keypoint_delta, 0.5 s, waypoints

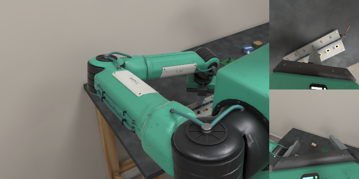R 418 264 980, -64 47 60, 59 -21 78, 110. L 212 705 856, 2 99 16, 99 1 -17, 0. Camera 1601, -4 59 80, 100 6 0

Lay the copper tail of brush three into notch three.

R499500500501499500501499499 L488500501479500507481500489
